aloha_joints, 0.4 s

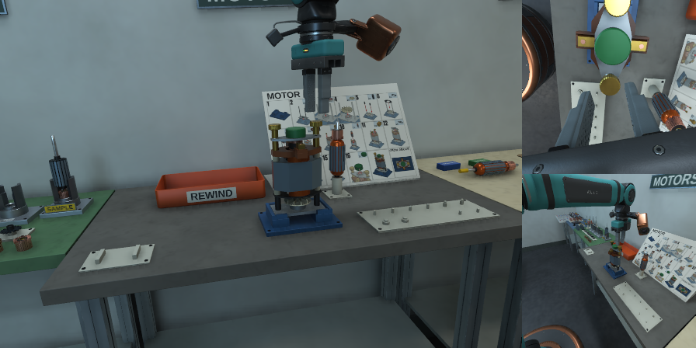R joints 4 2 91 0 87 87, 676 -42 245, 0 0 -100, 100 -1 0, 35. Base. Camera 110 379 313, 86 -43 -28, -47 -88 -6
[0.069, 0.031, 1.588, 0.004, 1.519, 1.515, 0.32, 0.000, 0.000, 0.000]

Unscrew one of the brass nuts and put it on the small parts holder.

[0.067, 0.032, 1.626, 0.004, 1.480, 1.516, 0.32, 0.000, 0.000, 0.000]
